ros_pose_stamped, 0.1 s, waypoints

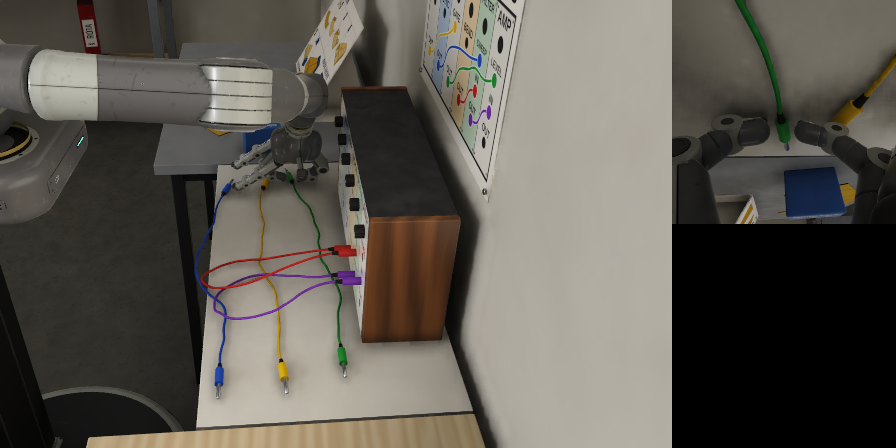R 509 430 13, -11 37 -92, -99 -13 7, 22, tips 0 -25 158, 30 123 158, 0 20 160, -30 125 157. Camera 563 -949 835, 3 82 -57, 100 -2 3
pose: {position: {x: 0.5089, y: 0.4300, z: 0.0126}, orientation: {x: -0.731, y: 0.654, z: 0.167, w: 0.101}}
gripper: {position: 0.0219}
thumb: {thumb_x: 0.0000, thumb_y: -0.0252, thumb_z: 0.1582}
index: {index_x: 0.0303, index_y: 0.1232, index_z: 0.1584}
middle: {middle_x: 0.0000, middle_y: 0.0200, middle_z: 0.1602}
ring: {ring_x: -0.0303, ring_y: 0.1245, ring_z: 0.1571}

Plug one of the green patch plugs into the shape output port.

pose: {position: {x: 0.5097, y: 0.4301, z: 0.0094}, orientation: {x: -0.730, y: 0.655, z: 0.166, w: 0.102}}
gripper: {position: 0.0114}
thumb: {thumb_x: 0.0000, thumb_y: -0.0200, thumb_z: 0.1583}
index: {index_x: 0.0303, index_y: 0.1253, index_z: 0.1562}
middle: {middle_x: 0.0000, middle_y: 0.0136, middle_z: 0.1602}
ring: {ring_x: -0.0303, ring_y: 0.1244, ring_z: 0.1571}
